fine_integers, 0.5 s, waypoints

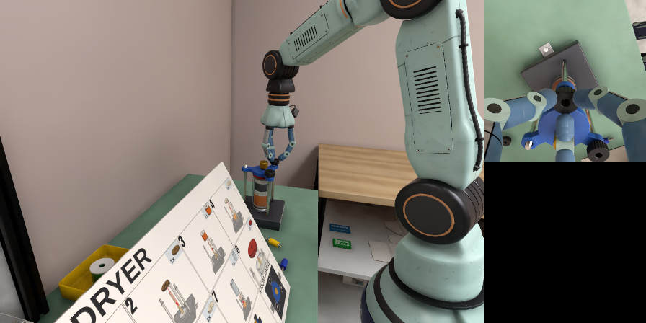R 311 -233 184, -1 0 -100, -55 83 1, 19, tips 0 -18 147, 15 8 147, -15 8 147. Base. Camera 203 543 448, 24 -91 -35, -96 -27 3
31084,-23315,18368,9051,-30022,-75,1895,0,-1766,14677,1538,834,14680,-1513,832,14671,0,0,0

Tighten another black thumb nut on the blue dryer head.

31100,-23304,17837,-2164,-31287,32,1996,0,-1754,14674,1575,858,14696,-1546,859,14688,-14,-16,-1
